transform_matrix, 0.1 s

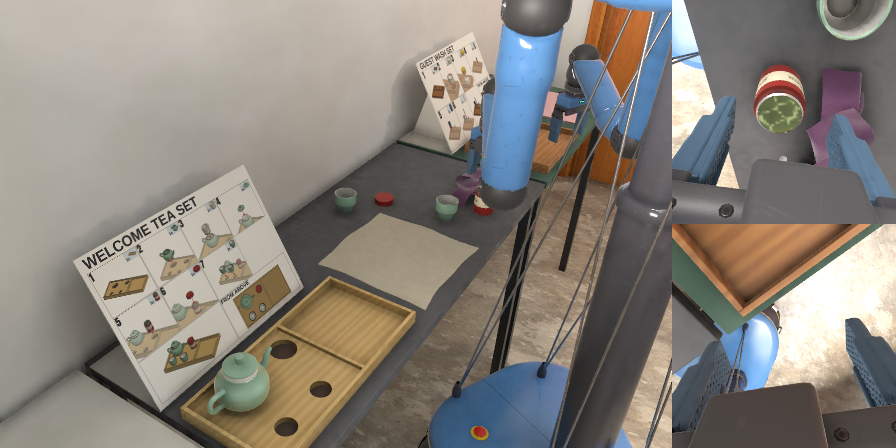R 401 -361 121, 4 -2 -100, 0 -100 2, 94. L 338 6 112, 2 0 -100, 98 18 2, 74. Base. Camera -683 1070 863, 72 -44 -54, -51 -86 1
right matrix: 0.999 0.000 0.039 0.401 0.001 -1.000 -0.020 -0.361 0.039 0.020 -0.999 0.121; gripper: 0.094
left matrix: -0.176 0.984 0.019 0.338 0.984 0.176 -0.002 0.006 -0.005 0.018 -1.000 0.112; gripper: 0.074
base: 0.000 0.000 0.000

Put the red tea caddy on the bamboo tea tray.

right matrix: 0.999 0.000 0.039 0.401 0.001 -1.000 -0.019 -0.361 0.039 0.019 -0.999 0.121
left matrix: -0.176 0.984 0.019 0.342 0.984 0.176 -0.010 -0.014 -0.013 0.017 -1.000 0.113
